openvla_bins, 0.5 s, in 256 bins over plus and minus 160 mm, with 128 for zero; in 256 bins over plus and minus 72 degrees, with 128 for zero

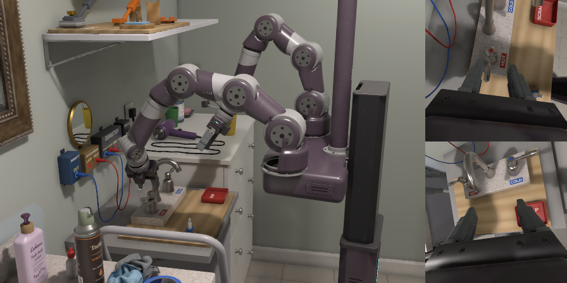R -34 17 1808, -55 82 17, 23 -5 97, 75. L -217 146 1655, 13 59 80, 98 7 -21, 46. Base. Camera 782, -1 -96 -29

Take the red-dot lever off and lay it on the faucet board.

110 166 97 138 137 120 189 118 127 142 126 128 126 125 128 128 128
